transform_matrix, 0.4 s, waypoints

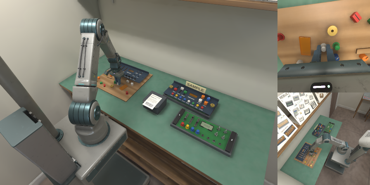R 500 243 30, -1 0 -100, 1 100 0, 15. Base. Camera -138 -483 820, 56 46 -69, 59 -81 -6
matrix: -1.000 0.008 -0.007 0.500 0.008 1.000 0.002 0.243 0.007 0.002 -1.000 0.030; gripper: 0.015
base: 0.000 0.000 0.000

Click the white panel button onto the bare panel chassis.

matrix: -1.000 0.008 -0.006 0.496 0.008 1.000 0.002 0.210 0.006 0.002 -1.000 0.093; gripper: 0.000
